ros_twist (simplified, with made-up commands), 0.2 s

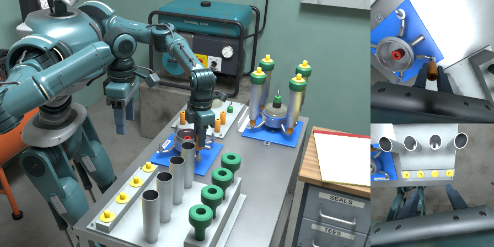R 347 -354 272, 1 0 -100, -2 -100 -1, 62. L 509 -130 102, 1 0 -100, 53 -85 0, 21. Base. Camera 650 -1209 783, -15 86 -49, 98 18 2

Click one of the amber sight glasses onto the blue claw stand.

right_twist: {linear: {x: 0.000, y: 0.000, z: 0.000}, angular: {x: 0.00, y: 0.00, z: 0.00}}
right_gripper: {position: 0.062}
left_twist: {linear: {x: 0.000, y: -0.002, z: -0.021}, angular: {x: 0.00, y: 0.00, z: 0.00}}
left_gripper: {position: 0.000}
cmd_vel: {linear: {x: 0.000, y: 0.000}, angular: {z: 0.00}}
